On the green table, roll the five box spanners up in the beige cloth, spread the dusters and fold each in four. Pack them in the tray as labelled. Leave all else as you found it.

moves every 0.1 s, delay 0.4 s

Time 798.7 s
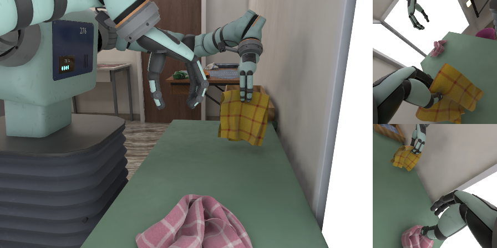C517 R494522360500600500596500528036t513515605i518564606m504563605e426499299 L535536432500600501513499599001t513463602i518450604m503449604e500506513

L506486519498488499500
L506487520499488499500
L507490523499488499500
L508494526499489498500
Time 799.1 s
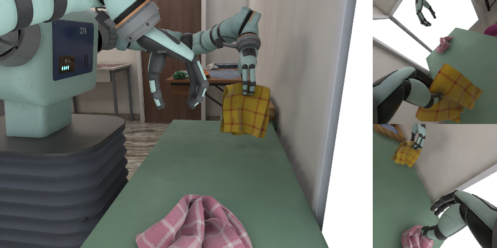C517 R494522360500600500596500528036t513515605i518564606m504563605e426499299 L538531438502600498498502600001t513463602i518450604m503449604e497503521

L507496528499489498500
L507496528499489499500
L508496527499489499500
L508496527499489499500
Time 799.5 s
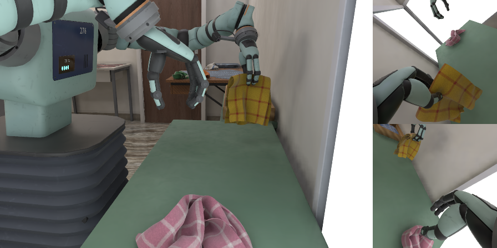C517 R494522360500600500596500528036t513515605i518564606m504563605e426499299 L541526448505600497479504598001t513463602i518450604m503449604e493501530

L508496527499489499500
L508496527499488498500
L507496527499488498500
L507496527499489499500
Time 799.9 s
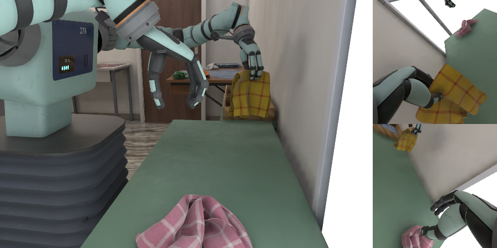C517 R494522360500600500596500528036t513515605i518564606m504563605e426499299 L546525461507600496461507592001t513463602i518450604m503449604e487499538

L508495527499489499500
L508496527499489499500
L508497526500489498500
L508499525500488498500
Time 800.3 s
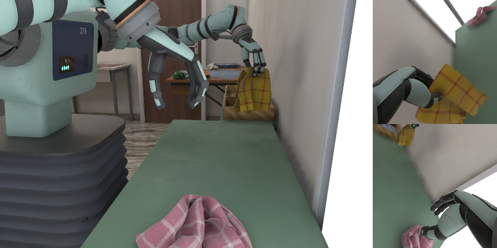C517 R494522360500600500596500528036t513515605i518564606m504563605e426499299 L549524472510599495447509584001t513463602i518450604m503449604e482497544

L508500525500489498500
L508500524500489498500
L508499524500488497500
L508499525500489497500
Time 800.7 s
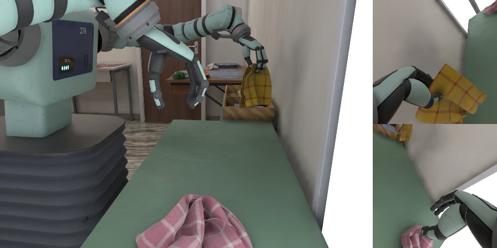C517 R494522360500600500596500528036t513515605i518564606m504563605e426499299 L553523484513599496434511574001t513463602i518450604m503449604e477495549

L508499525500489498500
L508500524500488498500
L508500524499488498500
L508499524499489498500
